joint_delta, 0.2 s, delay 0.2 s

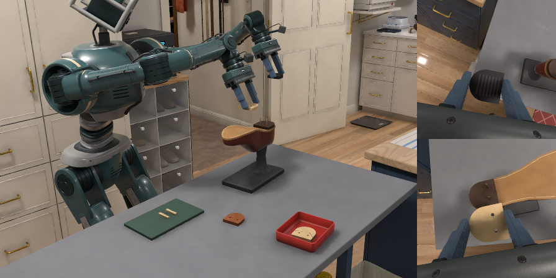R joints 103 -12 -89 66 -106 92 87, 519 126 237, 47 -8 -88, -18 -98 -1, 55. L joints 92 63 -65 98 -98 91 24, 530 339 294, 47 -7 -88, -16 -99 0, 48. Torso joints 413. Base. Camera 1161 -1303 687, -46 82 -34, 88 48 -3

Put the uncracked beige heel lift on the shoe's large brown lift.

R492494496430495470438490 L500500500500500500500490 B500500500
